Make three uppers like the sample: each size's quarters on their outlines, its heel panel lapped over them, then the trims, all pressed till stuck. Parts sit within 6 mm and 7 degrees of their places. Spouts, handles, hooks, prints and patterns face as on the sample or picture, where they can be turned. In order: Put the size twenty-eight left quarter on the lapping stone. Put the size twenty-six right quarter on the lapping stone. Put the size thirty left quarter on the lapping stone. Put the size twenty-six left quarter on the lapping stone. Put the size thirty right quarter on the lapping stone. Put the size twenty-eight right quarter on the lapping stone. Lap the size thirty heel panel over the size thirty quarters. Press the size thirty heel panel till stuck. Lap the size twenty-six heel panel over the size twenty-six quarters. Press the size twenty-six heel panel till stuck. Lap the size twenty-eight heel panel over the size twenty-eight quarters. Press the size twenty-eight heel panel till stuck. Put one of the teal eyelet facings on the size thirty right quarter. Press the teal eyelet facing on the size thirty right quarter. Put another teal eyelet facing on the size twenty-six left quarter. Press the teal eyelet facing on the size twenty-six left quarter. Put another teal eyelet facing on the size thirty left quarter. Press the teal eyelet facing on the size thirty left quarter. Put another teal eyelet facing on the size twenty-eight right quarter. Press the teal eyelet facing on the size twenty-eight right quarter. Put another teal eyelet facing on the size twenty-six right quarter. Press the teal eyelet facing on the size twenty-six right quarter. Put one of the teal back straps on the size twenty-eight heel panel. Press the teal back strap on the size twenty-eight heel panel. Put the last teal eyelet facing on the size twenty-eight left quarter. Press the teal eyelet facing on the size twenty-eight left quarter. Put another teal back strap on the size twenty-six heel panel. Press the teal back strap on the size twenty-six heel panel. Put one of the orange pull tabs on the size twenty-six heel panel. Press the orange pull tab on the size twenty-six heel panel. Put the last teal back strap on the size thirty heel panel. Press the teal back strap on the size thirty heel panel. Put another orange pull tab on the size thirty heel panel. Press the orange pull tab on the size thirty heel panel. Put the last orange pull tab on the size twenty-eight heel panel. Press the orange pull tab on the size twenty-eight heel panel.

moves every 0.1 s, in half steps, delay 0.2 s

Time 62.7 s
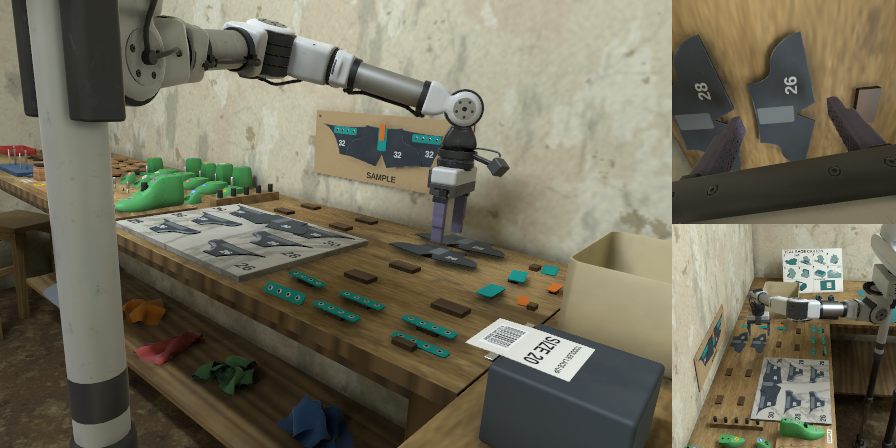C514 R559557472500600500445500416089e471478479

hold
hold
hold
R500520500
R500538500
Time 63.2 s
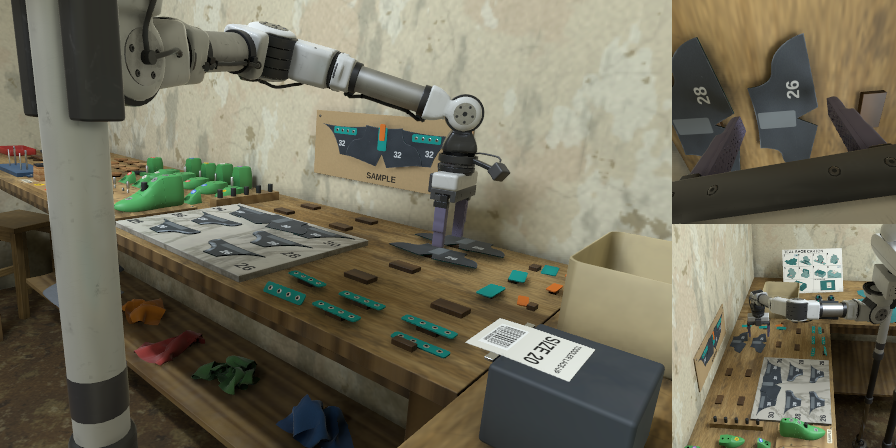C514 R559557472500600500445500416089e471478479

R499538498
R499526498
R498514501
hold
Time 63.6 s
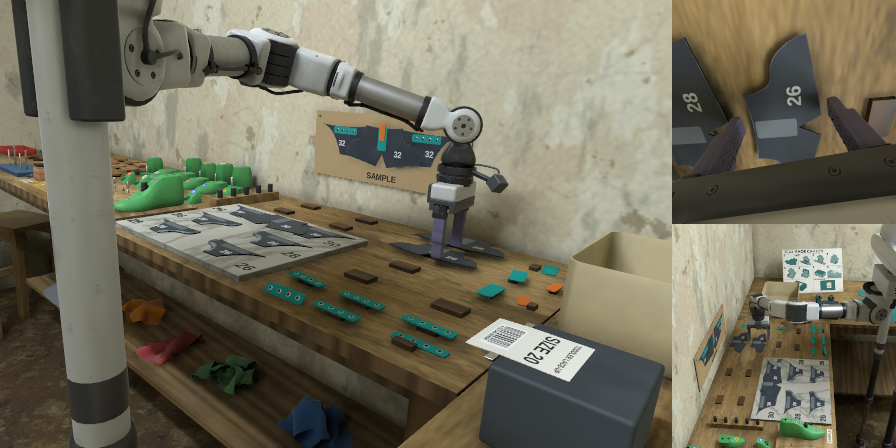C514 R559563472500600500445500416089e472481479

R500500500
R500500500500500500479
hold
R500500500
hold
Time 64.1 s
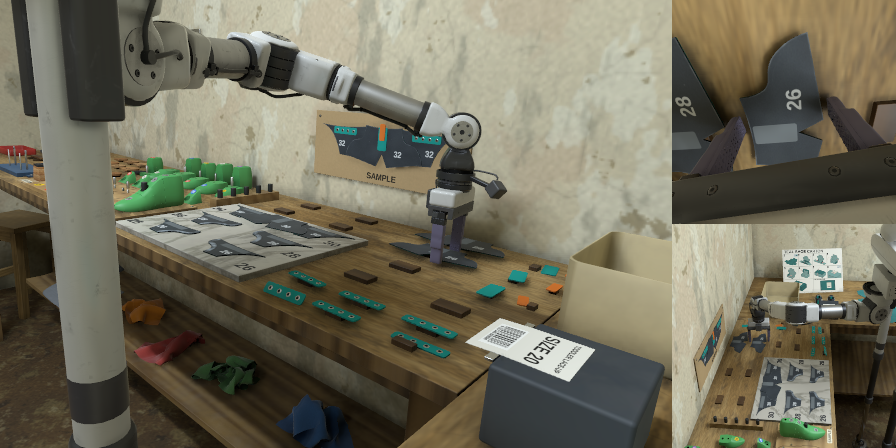C514 R559565472500600500445500416089e472482479

hold
hold
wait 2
R500476500
R492450500
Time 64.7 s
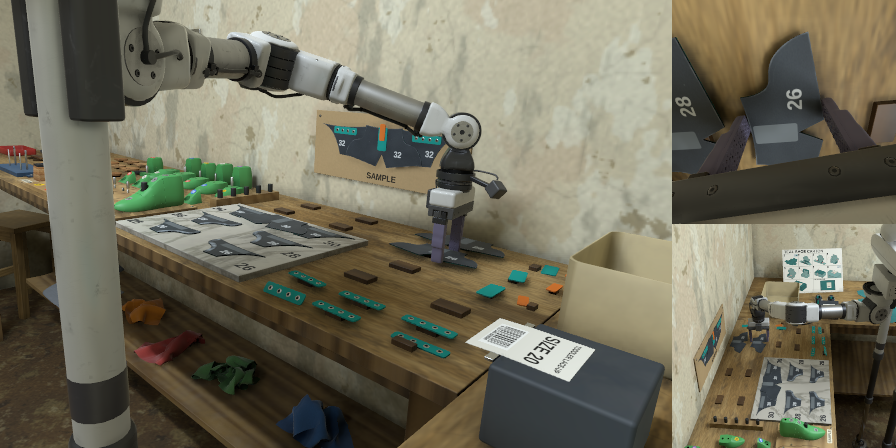C514 R559565472500600500445500416078e472482479

R463438500
R432444500
R408462498
R396482498
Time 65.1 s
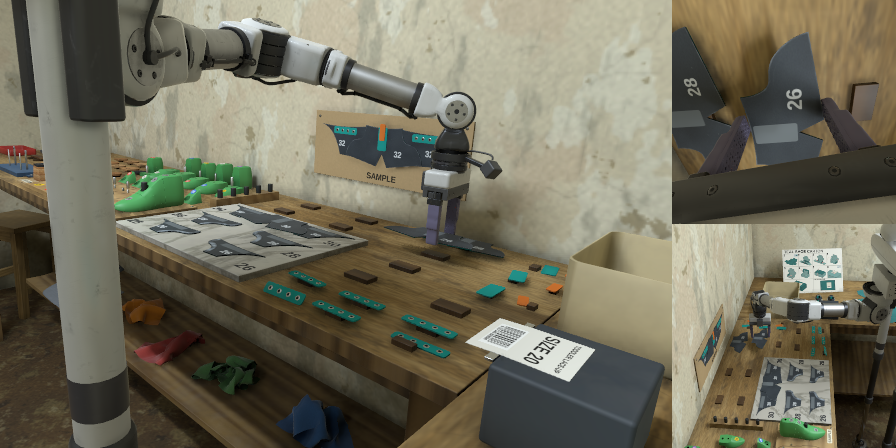C514 R551554471500600500445500417078e463474481

R391494497498500501500
R389500497
R387502498
R389500497
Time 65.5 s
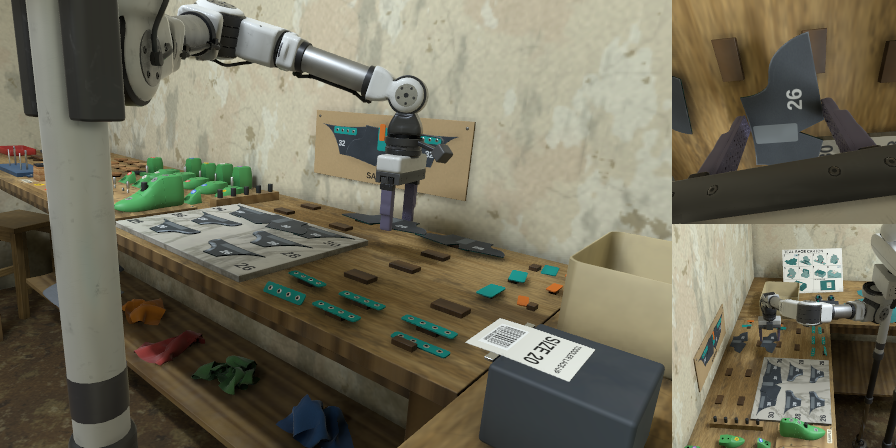C514 R528551471501600500445500417078e441468484

R389500497
R389500497
R389500497
R391500497
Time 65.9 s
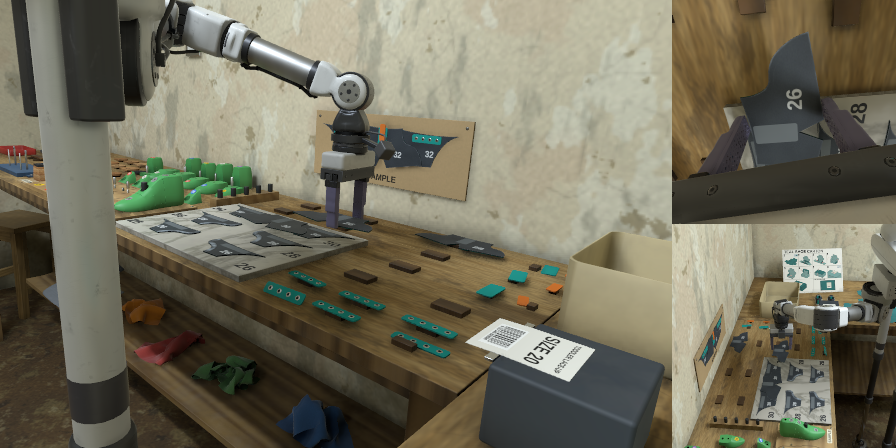C514 R504551470500600500445500417078e418464481

R391500497
R389500497
R389500497
R389500497e385516430
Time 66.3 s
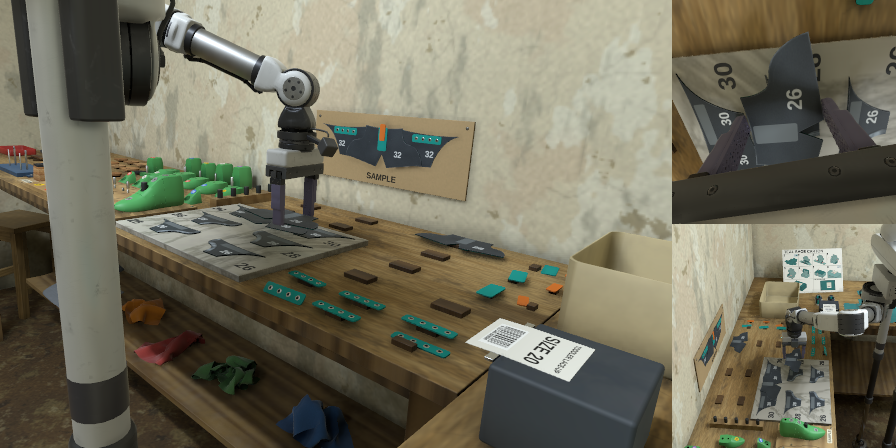C514 R480551470500600500445500417078e395461471

R392500499e383536422
R392504499
R396516500
R408528496
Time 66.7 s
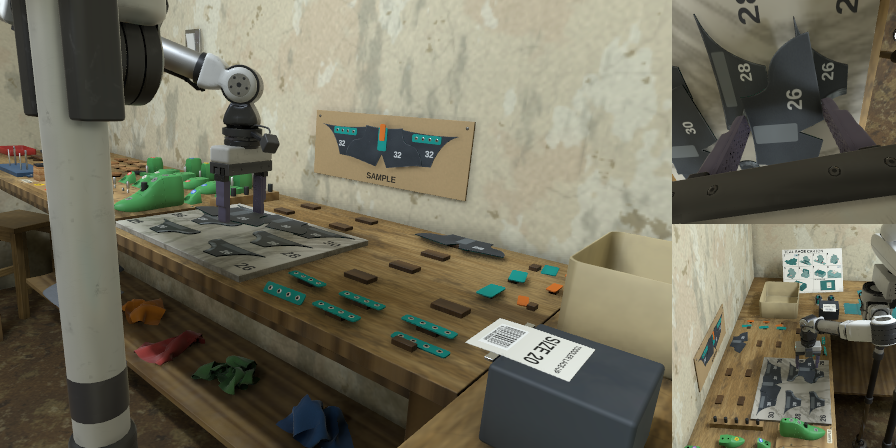C514 R456552470500600500445500417078e371465454

R441536498500500500500
R475540499
R494528500
hold
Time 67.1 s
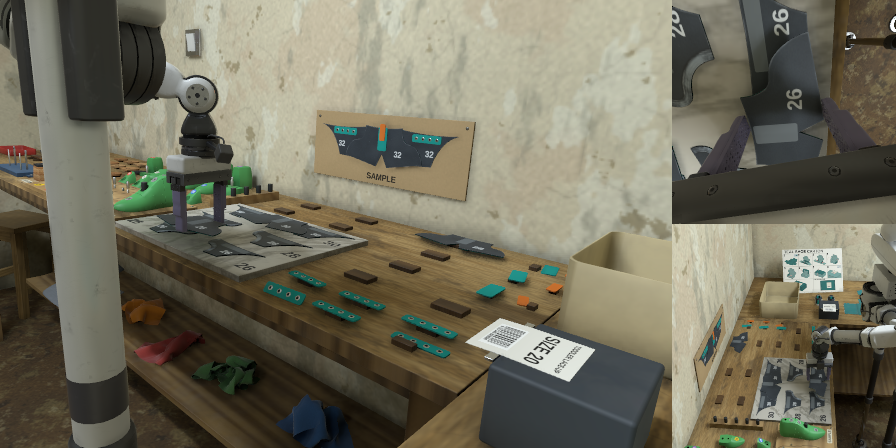C514 R443559469500600500445500417078e362467443

hold
hold
R501508502
R501518502500498500500
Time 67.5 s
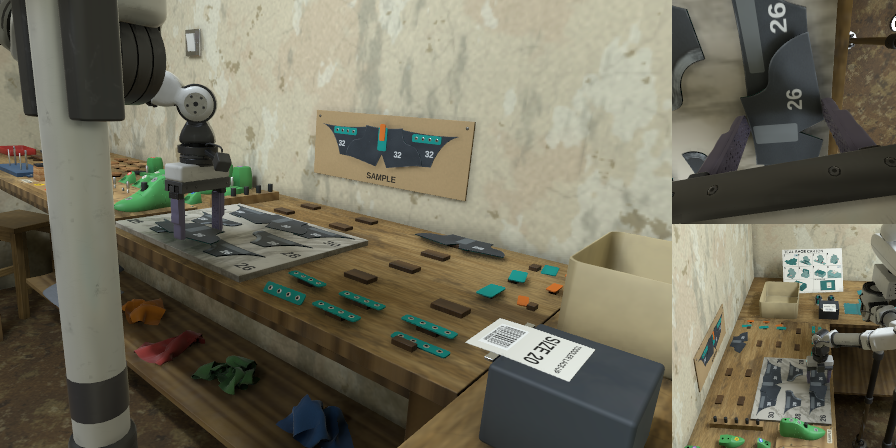C514 R442560469500600500445500417078e362468443

R501518502
R500512500
R500506500
R500502500500500500510
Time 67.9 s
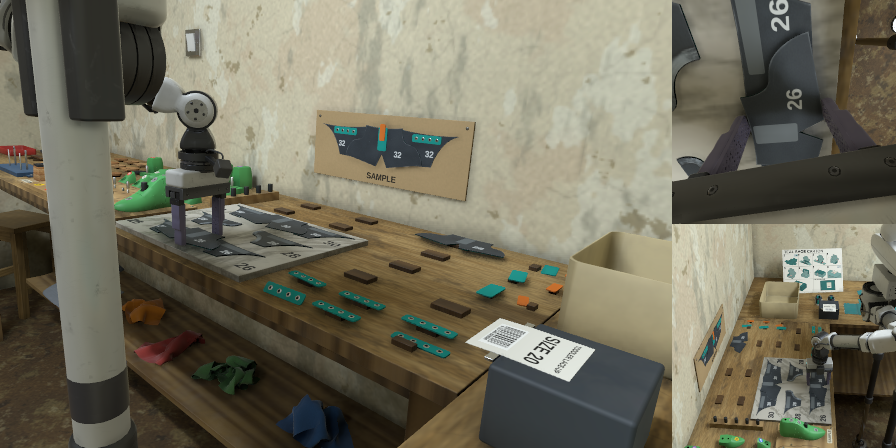C514 R442563469500600500446500416078e362470445

R500500500500500500507
hold
hold
R500498500
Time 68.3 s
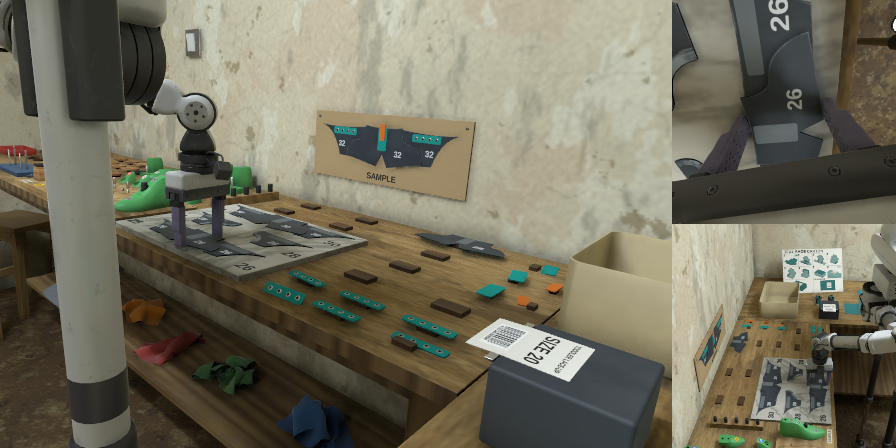C514 R442564469500600500446500416085e362470445

R500494500
R499488502
R491486519
R482488532
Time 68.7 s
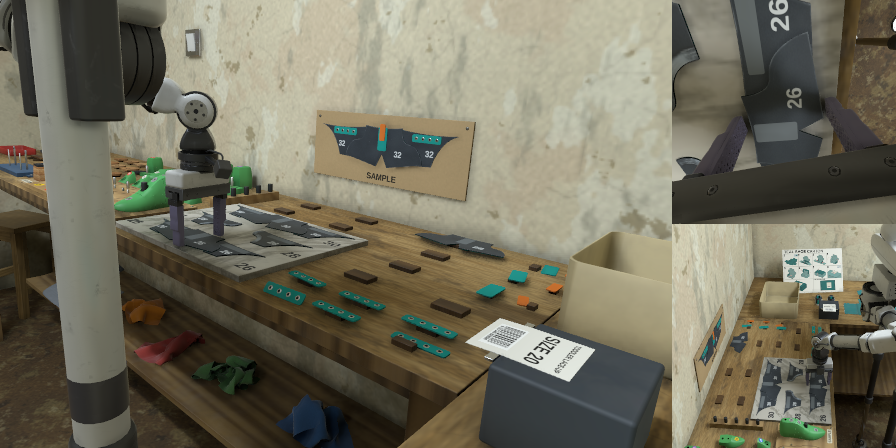C514 R442562469500600500446500416085e362469444

R486494525
hold
R501500502
R500500500500500500460
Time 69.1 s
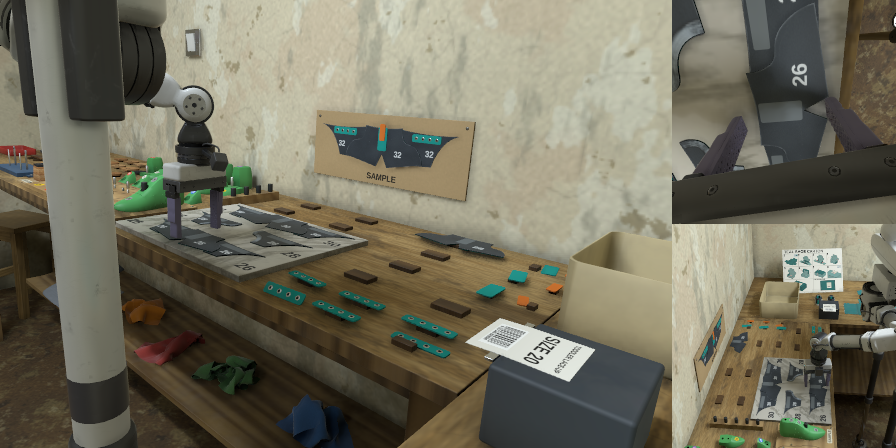C514 R440561474500600500446500416085e362468443

R500500500500500500460
R500500500500500500460
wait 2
R500500500500500500460
R500500500500500500465
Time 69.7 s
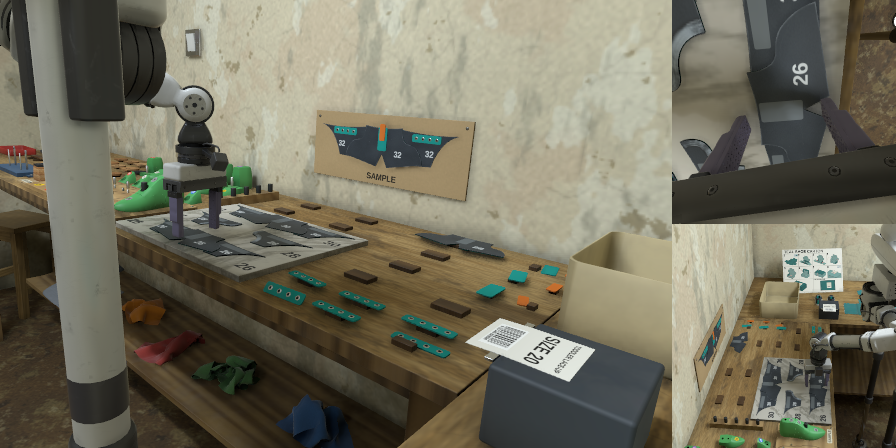C514 R440561474500600500446500416062e362468443

hold
hold
hold
R500502500
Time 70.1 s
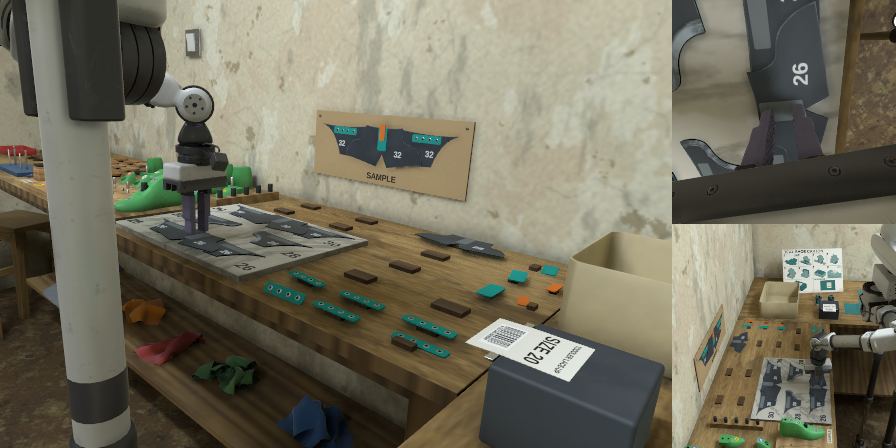C514 R440561474500600500446500416020e362468443

R500510500
R500518500
R500526500
R500528500
R500528500
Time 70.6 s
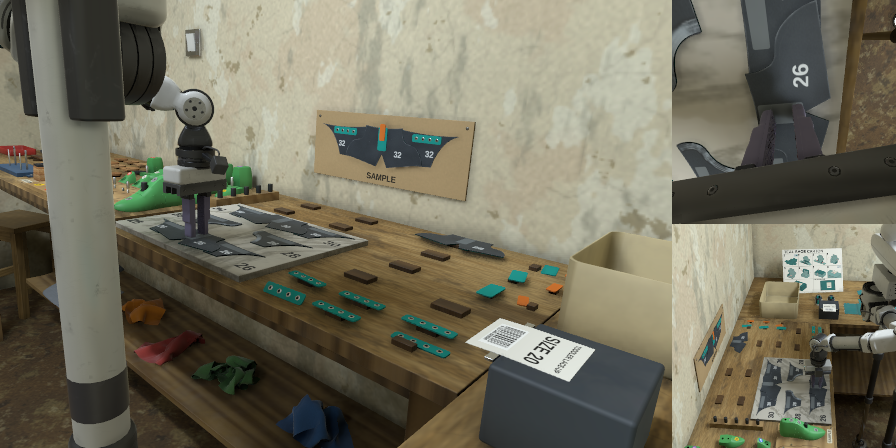C514 R440563474500600500446500416020e362469444

hold
hold
R500504500
R504480499
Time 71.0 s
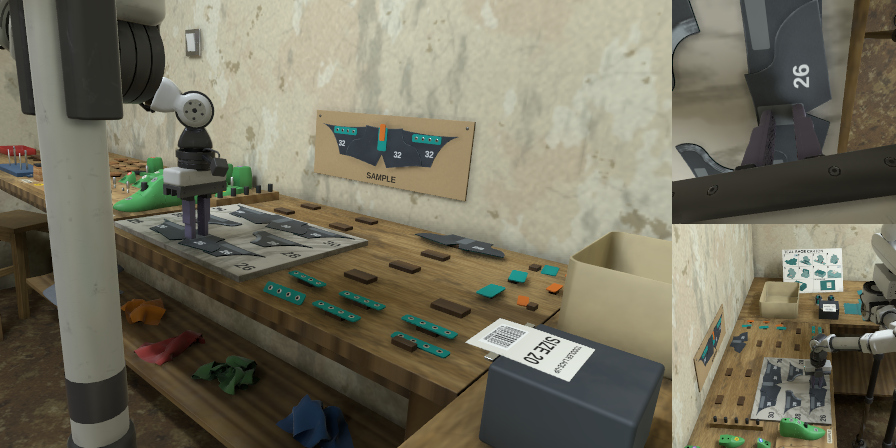C514 R440563474500600500446500416020e362469444

R526448503
R549430505500500500540
R577450510500500500540
R599476512500500500540
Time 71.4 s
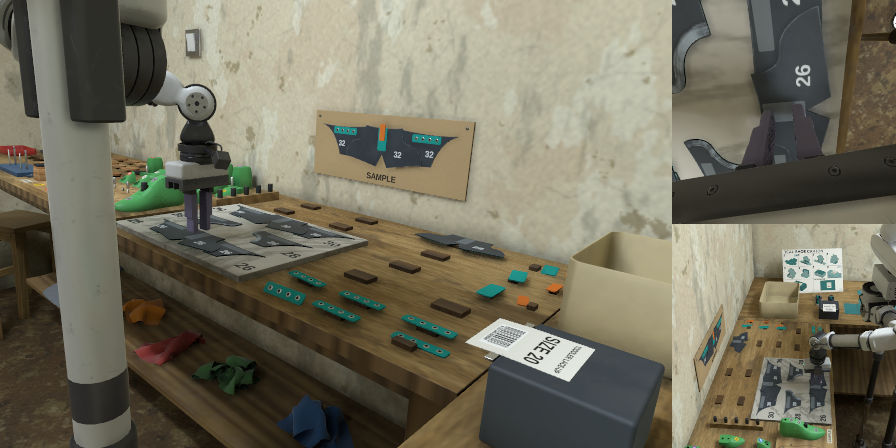C514 R442558474500600500446500416020e363466444

R607492512500502500540
R607498512500502500540
R608500514500500500540
R608500514500500500532
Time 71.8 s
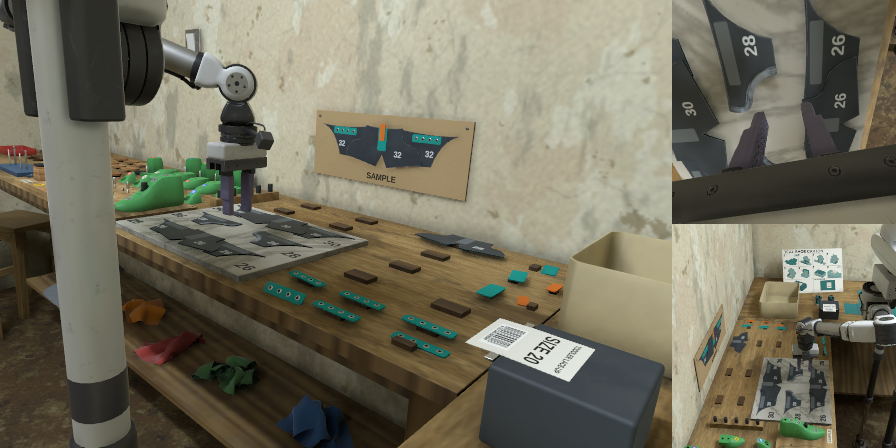C514 R462551476500600500445500416044e377464460

R607500512
R607500512
R607500512
R607502512
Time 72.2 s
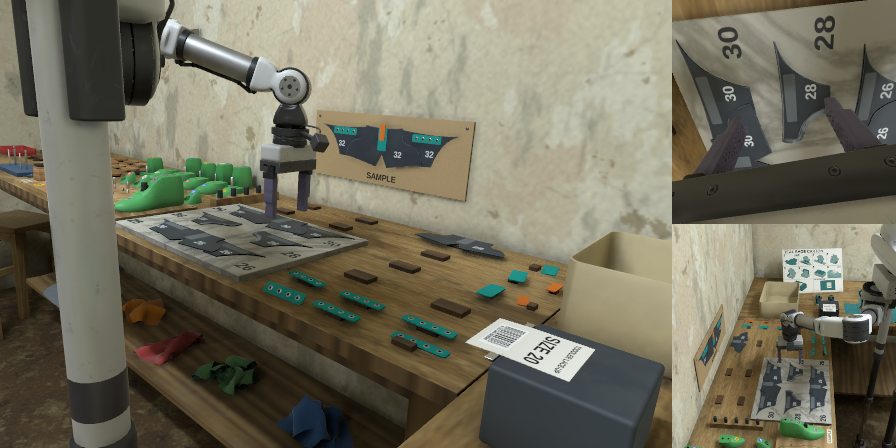C514 R488550479499600499445499417091e404467478

R607502512
R608500514
R608500514
R607500512502502499500
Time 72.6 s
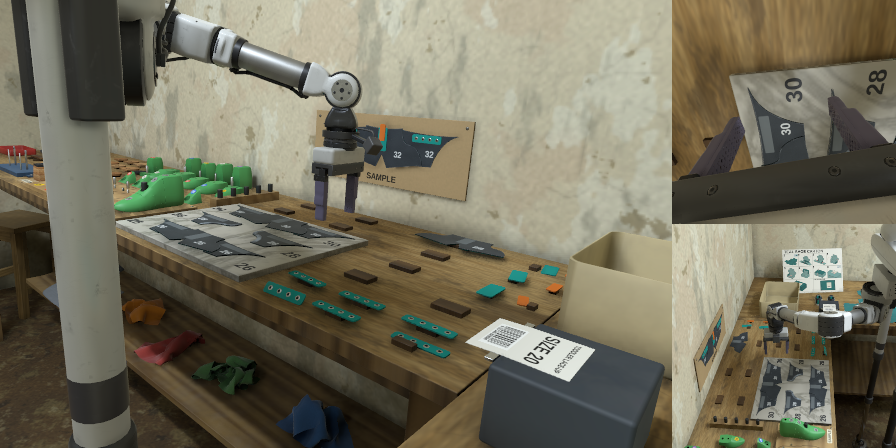C514 R508551482500600499445499417091e421470483

R607500512
R608500514
R608500514
R609500511
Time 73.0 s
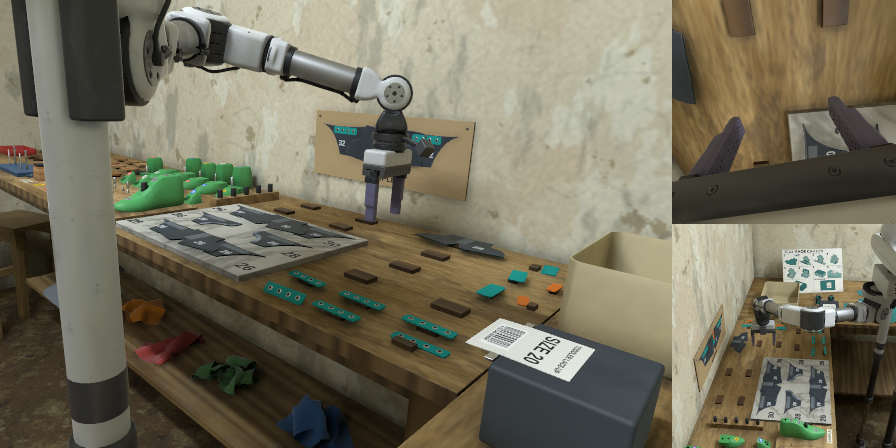C514 R535550485499600499444499417091e449474484

R609500511
R608502514
R604508515
R593518514
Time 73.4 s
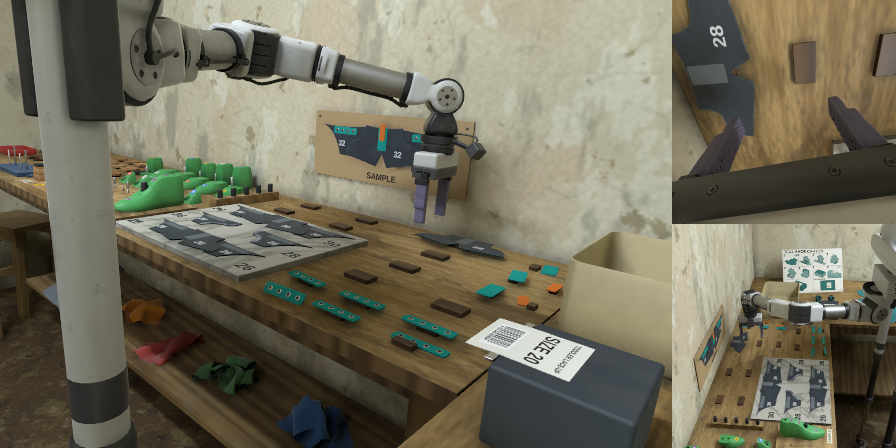C514 R555550487499600499444499417091e466478481

R560530508
R528534505504502499500
R508522506
hold
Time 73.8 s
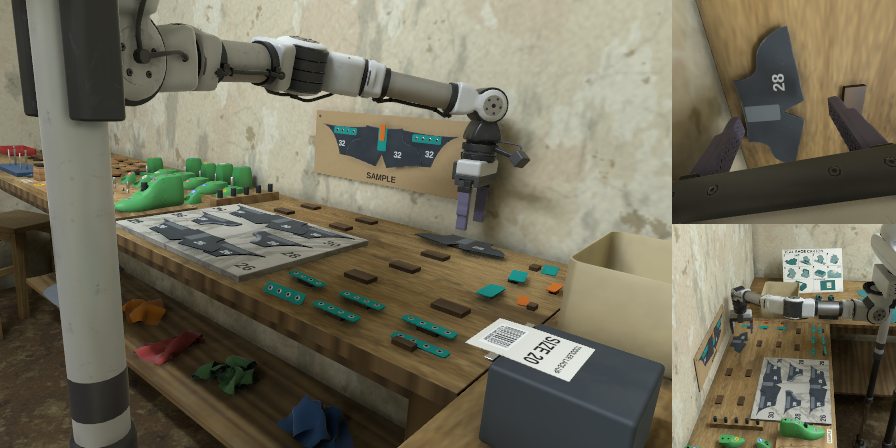C514 R574554489499600499444499417091e486484471

hold
hold
R500500500
R500504500
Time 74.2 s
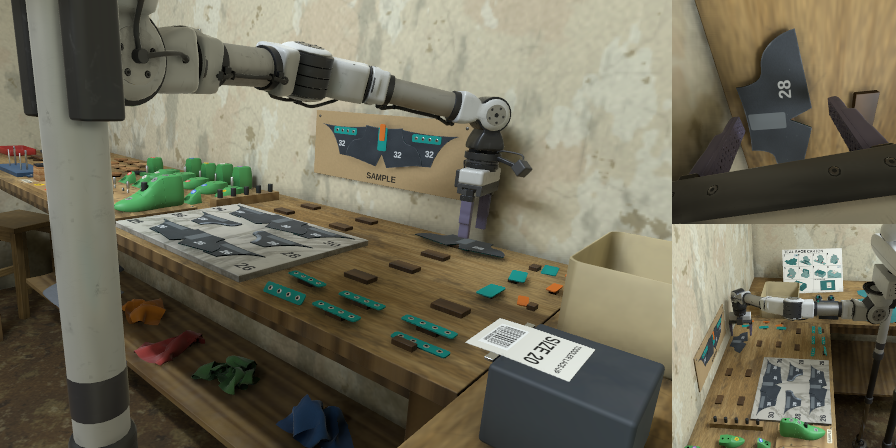C514 R575557489500600500444500417091e487486471

R504514505
R507524509
R507530509
R506530507
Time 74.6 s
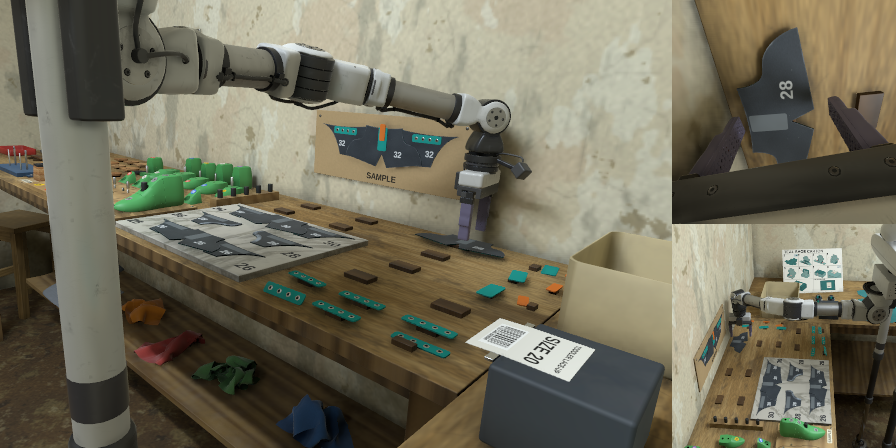C514 R576560490500600500444500417091e489488470

R503522503
R501514502
hold
hold
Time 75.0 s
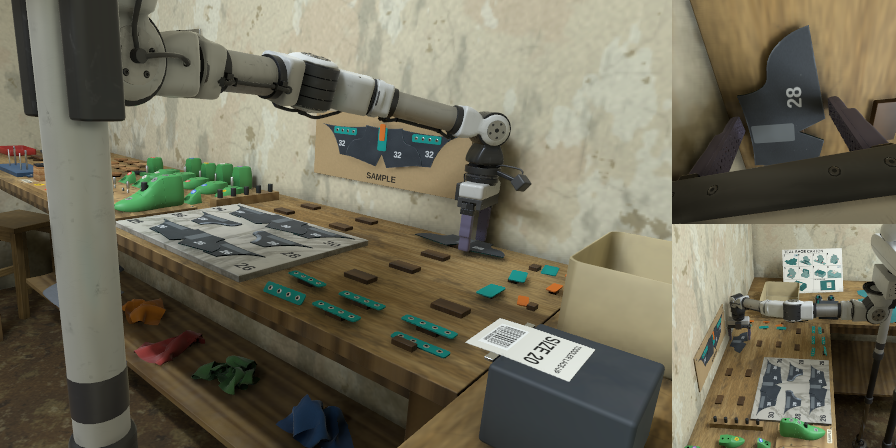C514 R577565491500600500444500417091e490491469

R500500500500500500482
hold
hold
hold
hold
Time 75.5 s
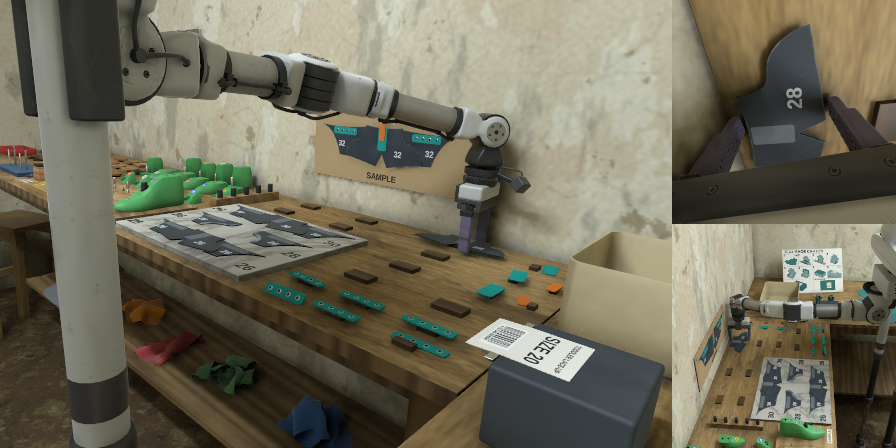C514 R577565491500600500444500417084e490491469

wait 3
R498476501
R492452500
R463438500
R433442498
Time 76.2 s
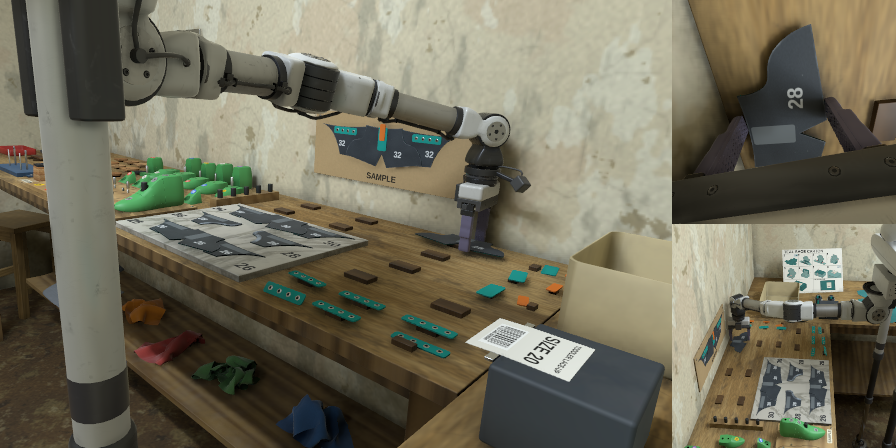C514 R576562491500600500444500417083e489488470

R406462497498500501500
R393482496
R389496495
R389500495
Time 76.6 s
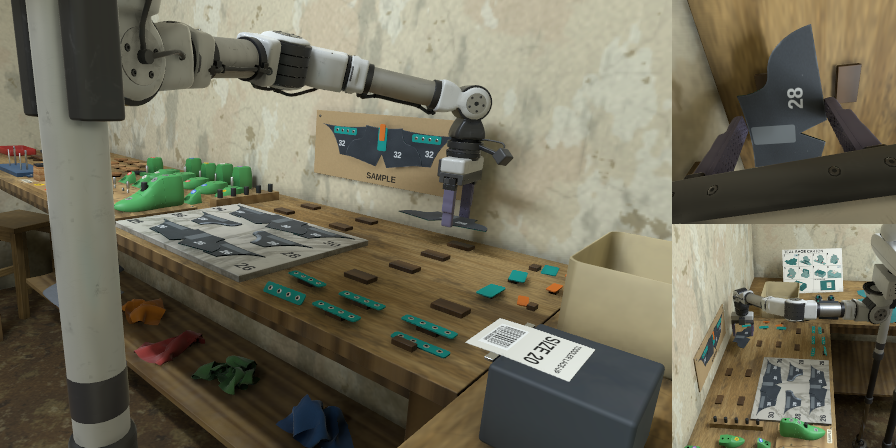C514 R564552491500600501443501418083e475481478

R387500496498498501500
R387500496
R387500496
R387500498498500501500
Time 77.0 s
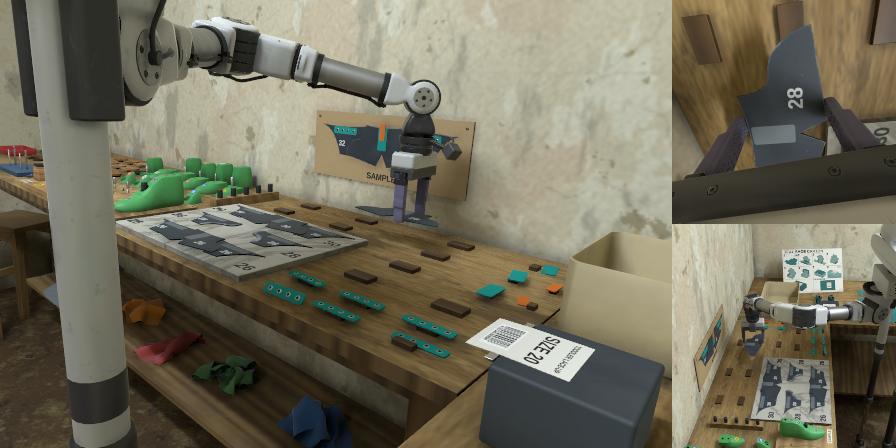C514 R537551490500600500444501417083e445475485

R389500497
R389500495
R387500496
R389500497
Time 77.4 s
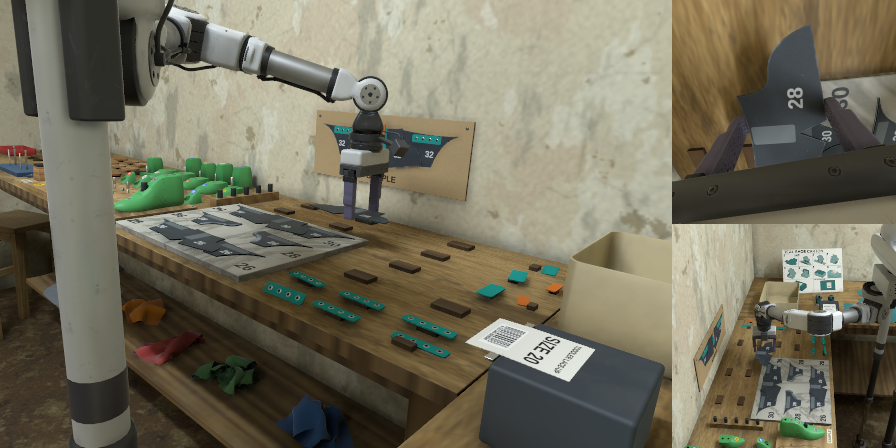C514 R513551489501600500444500417083e421471483

R389500497
R389500497
R389502495498498501500e399496451
R391504497e404500446
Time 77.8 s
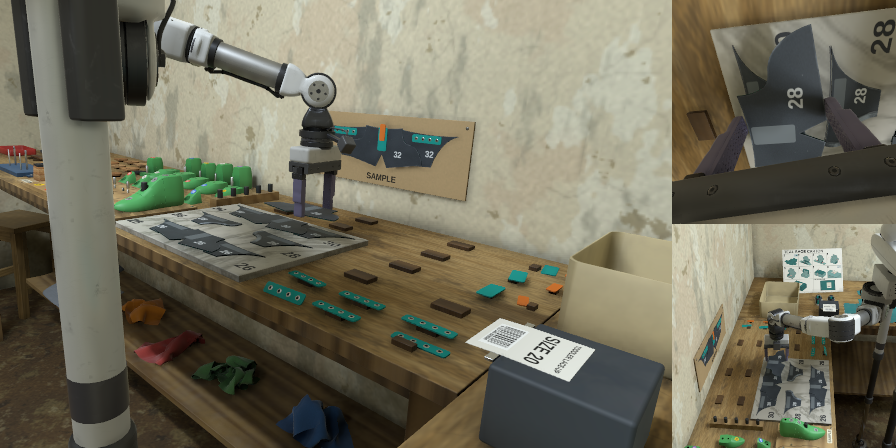C514 R488551489500600500444500417083e399468476

R396514498
R406526497
R439538498
R475540499
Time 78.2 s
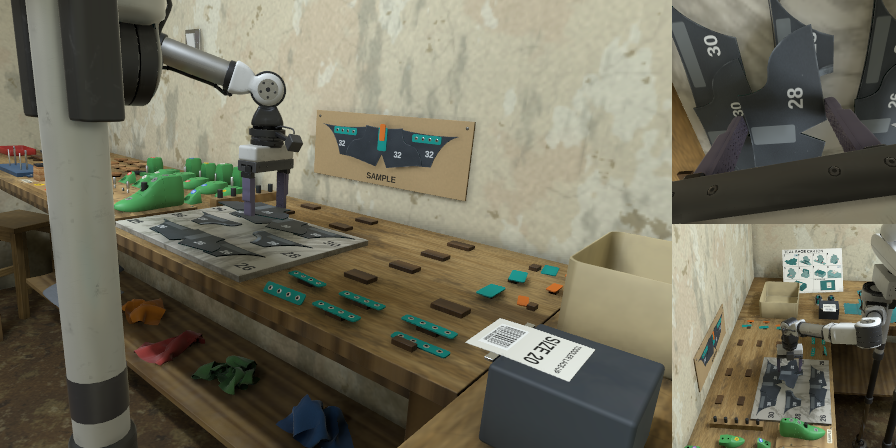C514 R465554488501600500445500417083e380469464

R494528500
hold
hold
hold
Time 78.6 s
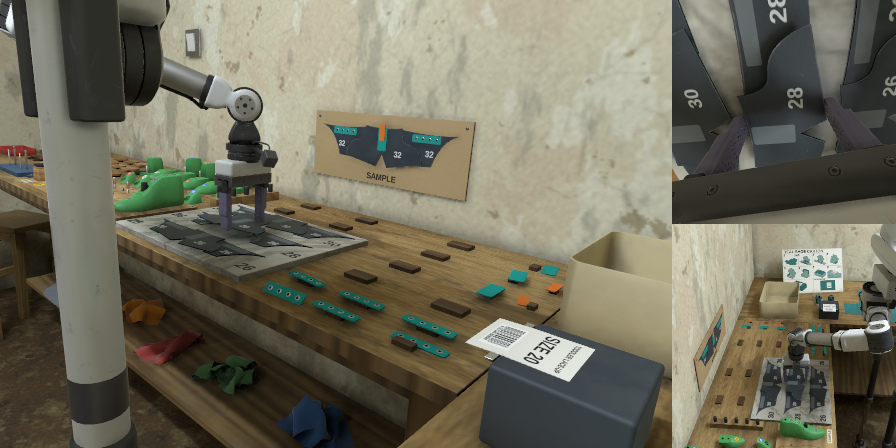C514 R459560488500600499445499417083e378471463

R501508502
R502516501502498499500
R502516499
R500512500
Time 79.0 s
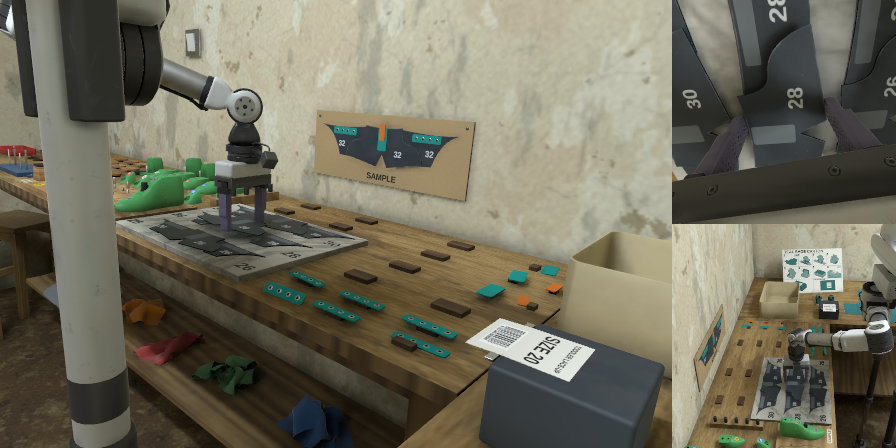C514 R459561488500600500445500417083e378472463

hold
R500502500500500500510
R500500500500500500507
hold
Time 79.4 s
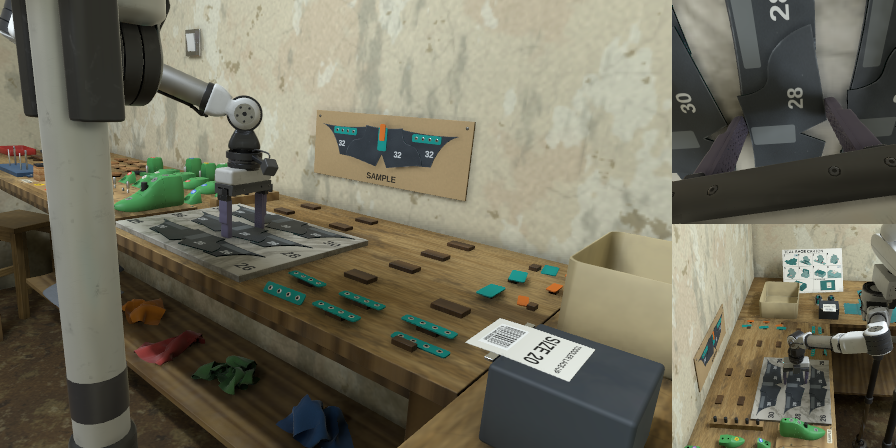C514 R460564488500600500446500416083e378473463

hold
R500498500
R500494500
R499488502
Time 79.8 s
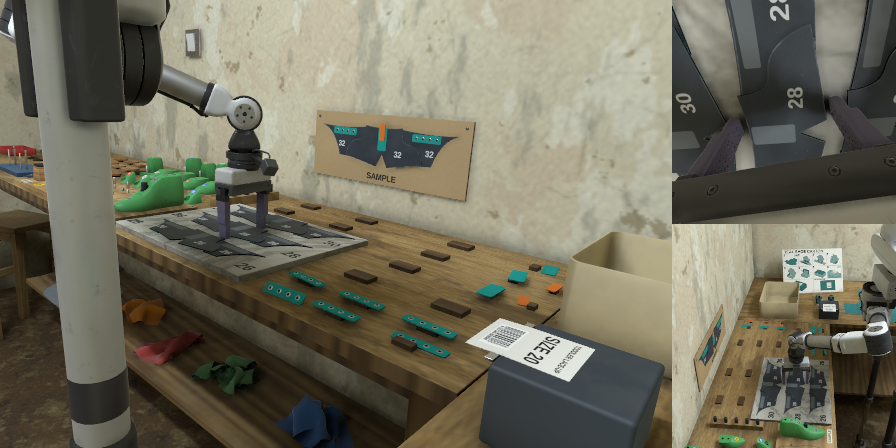C514 R460564488500600500446500416091e378473463

R489488520
R480490534
R484494525
hold
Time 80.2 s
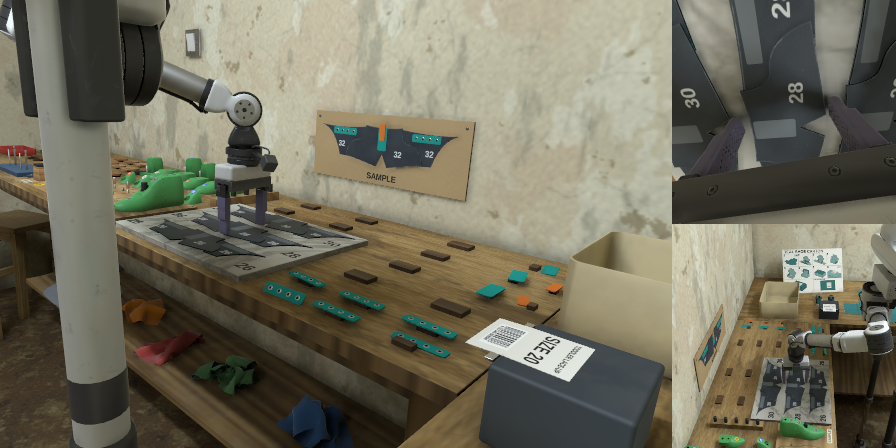C514 R458561491500600500446500416090e377472462

hold
R500500500500500500460
R500500500500500500460
R500500500500500500460
hold
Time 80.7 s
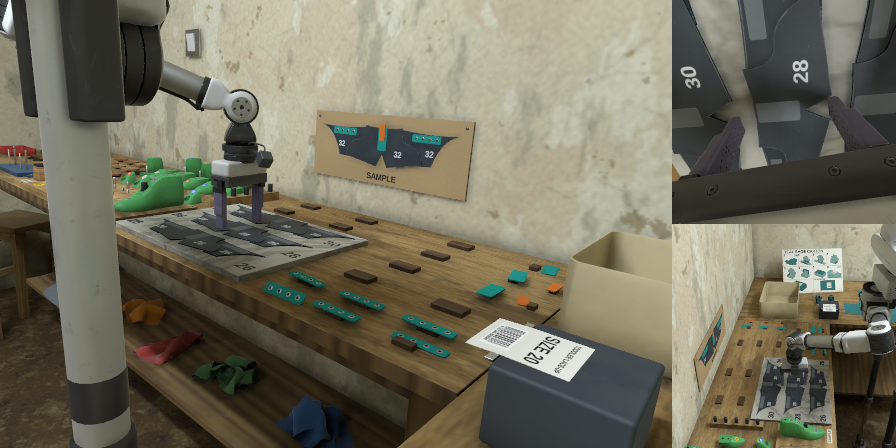C514 R457561493500600500446500416090e377472462

R500500500500500500460
R500500500500500500460
R500500500500500500461
hold
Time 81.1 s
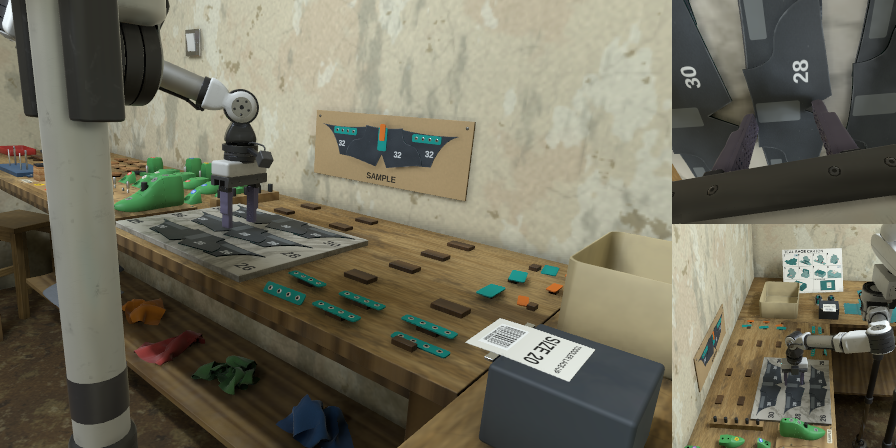C514 R457561493500600500446500416050e377472462

hold
hold
R500502500
R500510500
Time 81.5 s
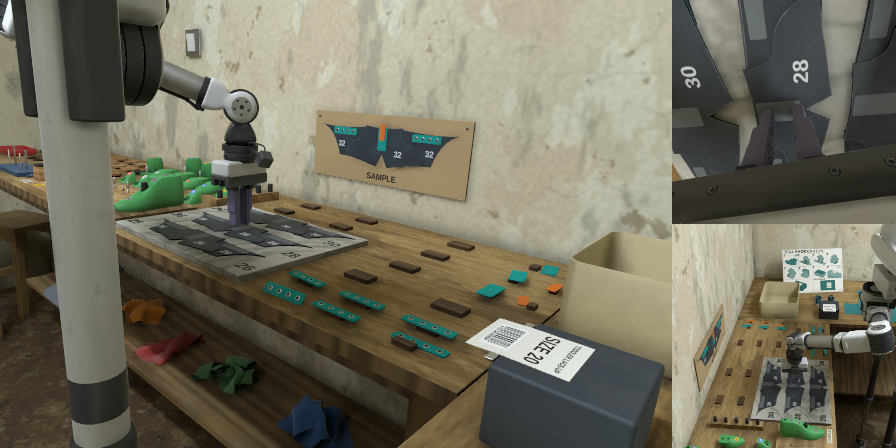C514 R457561493500600500446500416020e377472462

R500520500
R502526499
R502528499
R500530500
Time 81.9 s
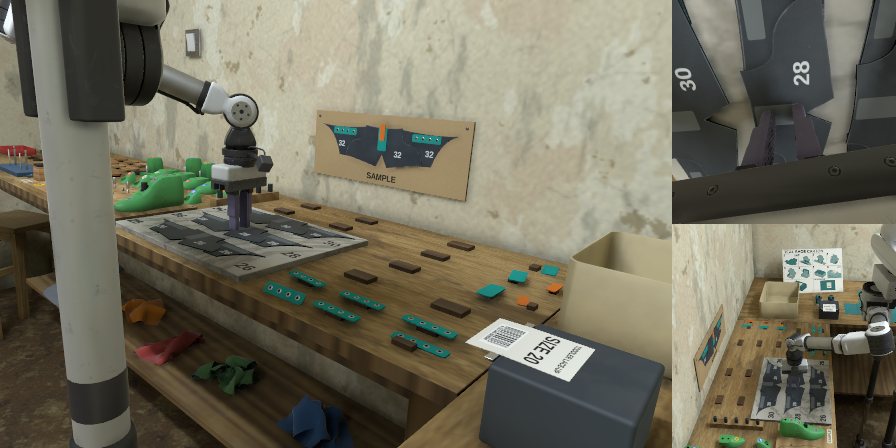C514 R457563493500600500446500416020e377473462

R500530500498500501500
hold
hold
R500514500
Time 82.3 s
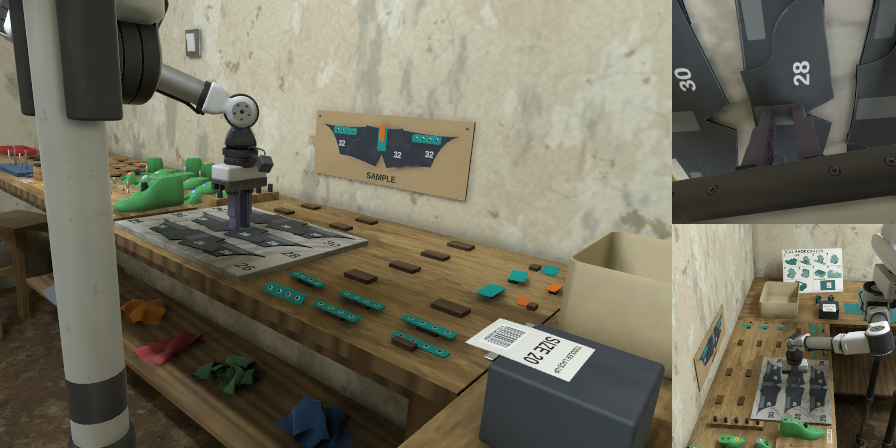C514 R457563493500600500446500416020e377473463

R500494500
R500470500
R500448500
R500448500
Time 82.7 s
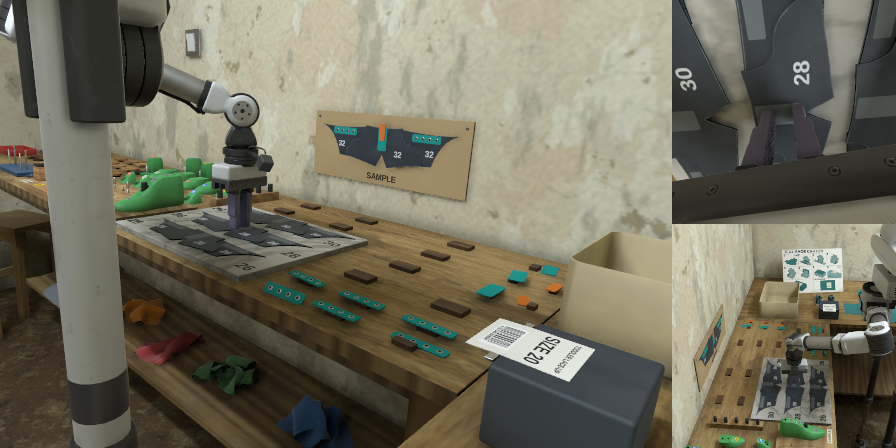C514 R457560493500600500446500416020e377471462

R500462500
R500482500
R500494500
hold
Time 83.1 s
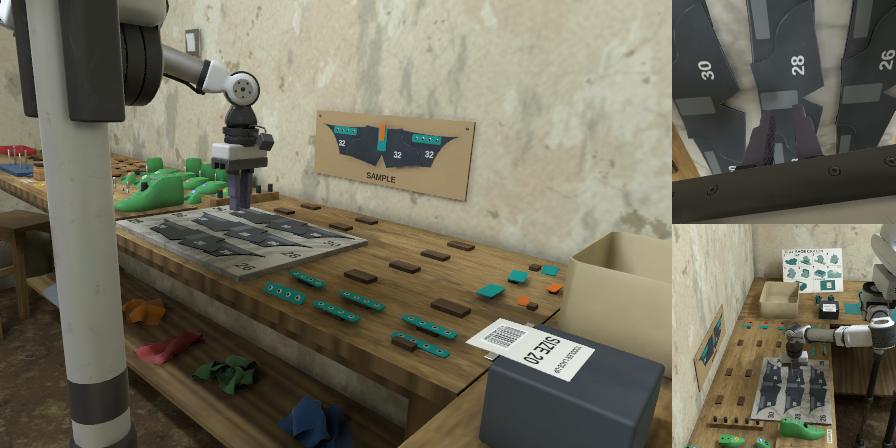C514 R457552493500600500446500416020e376466460

hold
R500478500
R500454500
R501432502
R501422502e495470483
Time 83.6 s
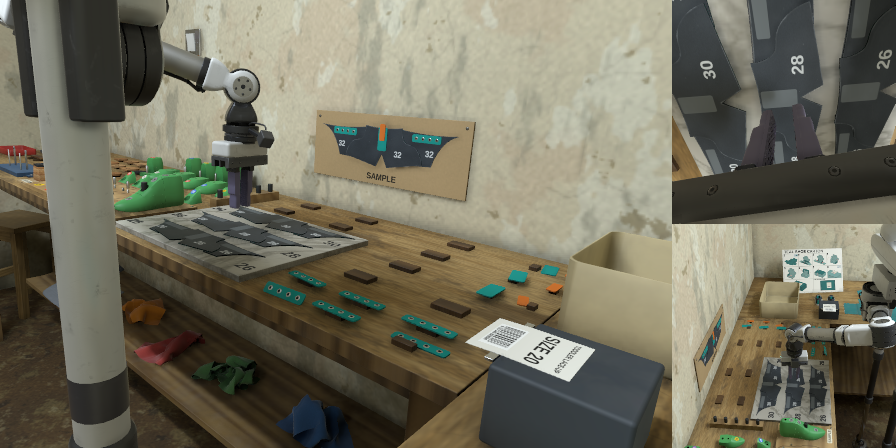C514 R457550493500600500446500416020e376465460

R498432501e492490488
R500452500e491512496
R500476500e494516502
Re496510501
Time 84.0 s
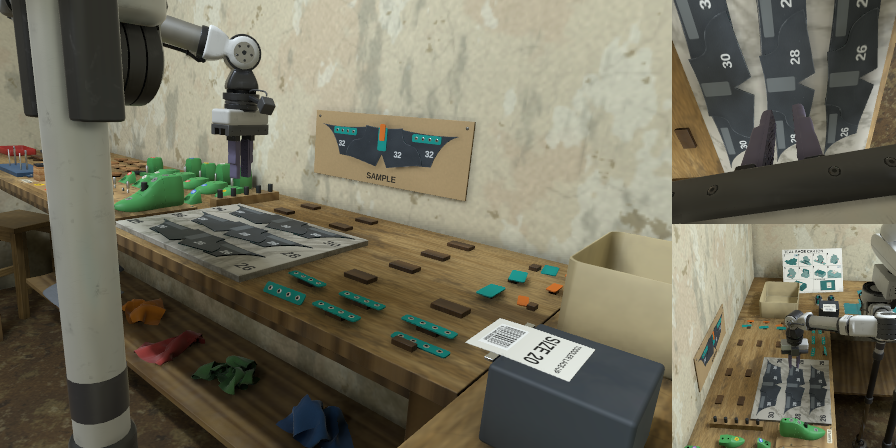C514 R457534493500600500445500416020e375461456

hold
hold
hold
B500504500
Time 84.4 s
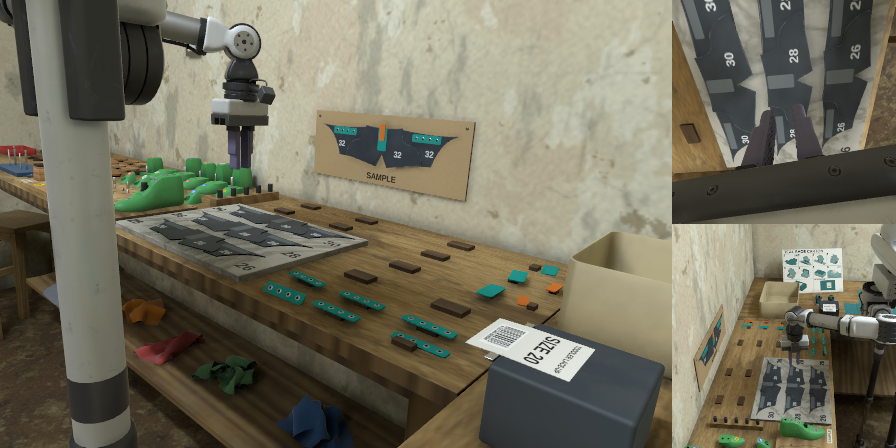C514 R457532493500600500445500416020e374462456

B499512500
R499500502 B498520500
B497527501
B497532501
B496536500
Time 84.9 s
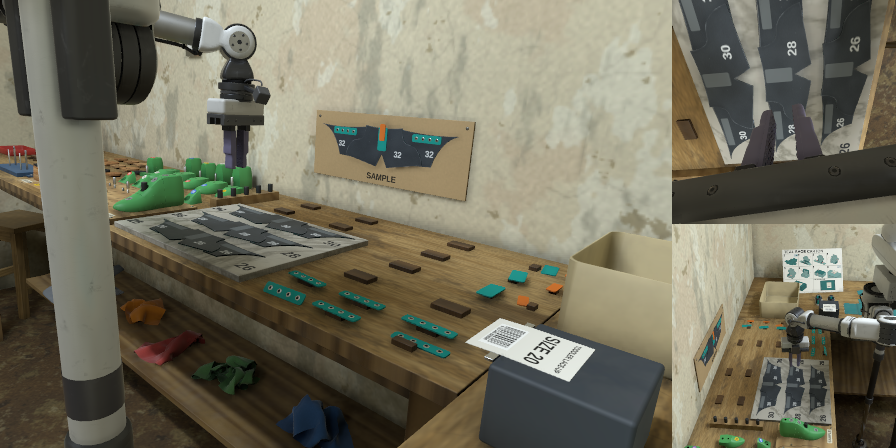C514 R453532495500600500445500416020e370462458

B496538500
B496539501
B497537501
B497533500
